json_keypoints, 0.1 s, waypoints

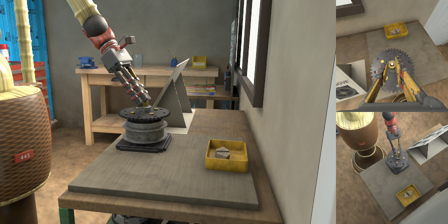R 470 260 175, 61 8 -79, 13 -99 0, 22. Base. Camera 1004 -463 353, -50 83 -25, 85 52 0
{"arm": {"points": [396.8, 250.0, 269.6, 467.6, 280.6, 175.4, 473.2, 238.9, 175.4]}, "base": [0.0, 0.0, 0.000]}

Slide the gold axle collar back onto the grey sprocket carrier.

{"arm": {"points": [397.7, 250.8, 269.5, 465.3, 300.9, 174.6, 475.5, 219.2, 174.4]}, "base": [0.6, 0.0, 0.000]}
